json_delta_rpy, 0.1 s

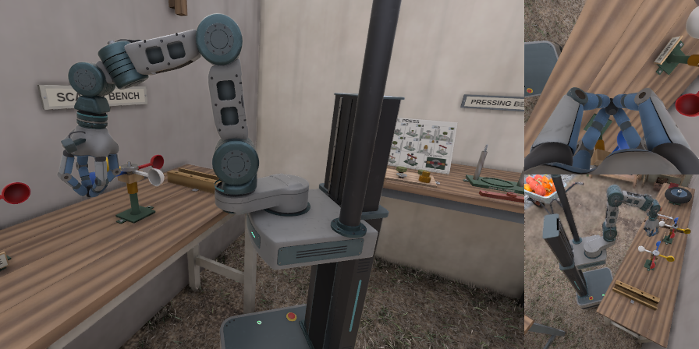R 574 2 182, 18 -2 -98, 62 -78 13, 15, tips 0 -17 155, 17 0 155, 0 17 156, -18 0 155. Base. Camera 311 680 444, -24 -91 -33, -97 24 4

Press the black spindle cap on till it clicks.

{"arm": {"position": {"x": -4.3, "y": -21.8, "z": 9.0}, "rotation": {"roll": -0.1, "pitch": 0.0, "yaw": 1.0}, "grip": 0.00}}
